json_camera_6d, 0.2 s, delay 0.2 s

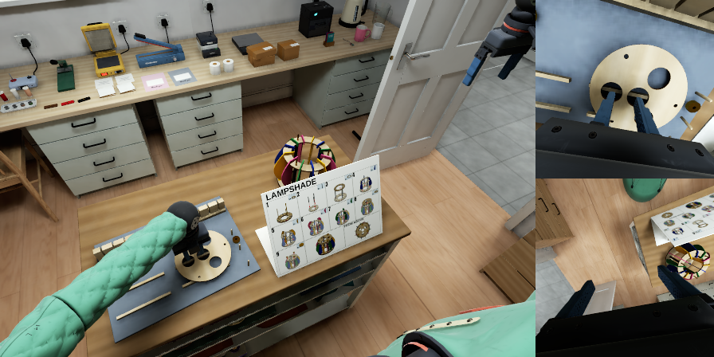R 585 -272 828, -3 65 76, -95 21 -22, 110. L -236 239 991, -3 65 76, 87 -35 34, 34. Base. Camera 970, 3 -65 -76
{"right": {"position": [0.585, -0.272, 0.828], "rotation": [0.309, 0.728, -0.612, -0.951, 0.215, -0.224], "gripper": 0.110}, "left": {"position": [-0.236, 0.239, 0.991], "rotation": [-0.485, -0.674, 0.557, 0.874, -0.351, 0.336], "gripper": 0.034}, "base": [0.000, 0.000, 0.000]}

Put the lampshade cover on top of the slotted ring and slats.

{"right": {"position": [0.586, -0.272, 0.828], "rotation": [0.309, 0.728, -0.612, -0.951, 0.214, -0.225], "gripper": 0.110}, "left": {"position": [-0.235, 0.254, 1.006], "rotation": [-0.485, -0.675, 0.557, 0.874, -0.351, 0.335], "gripper": 0.034}, "base": [0.000, 0.000, 0.001]}
